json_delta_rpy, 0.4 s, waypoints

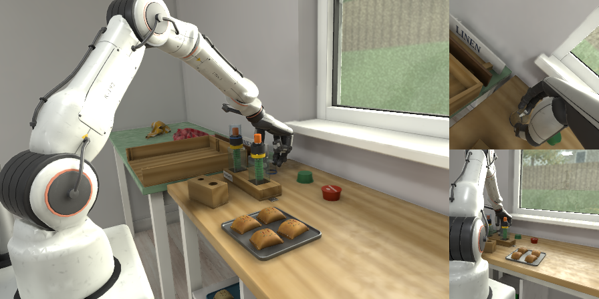R 711 350 860, 0 0 -100, 99 17 0, 33, tips 21 39 176, 34 94 178, 9 92 177, -14 58 91, -30 56 82. Base. Camera 128 -556 1192, 39 88 -25, 90 -42 -7

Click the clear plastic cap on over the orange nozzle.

{"arm": {"position": {"x": 0.3, "y": 0.1, "z": 73.3}, "rotation": {"roll": 0.1, "pitch": -0.1, "yaw": 0.0}, "grip": 0.12, "thumb": {"thumb_x": 2.1, "thumb_y": 25.3, "thumb_z": -7.5}, "index": {"index_x": -1.8, "index_y": -13.5, "index_z": -3.4}, "middle": {"middle_x": 0.1, "middle_y": -10.9, "middle_z": -3.9}, "ring": {"ring_x": -0.4, "ring_y": 0.5, "ring_z": -6.3}, "little": {"little_x": 0.8, "little_y": 1.6, "little_z": -5.1}}, "base": {"forward": -0.2, "left": -0.1, "turn_left": 0.0}}
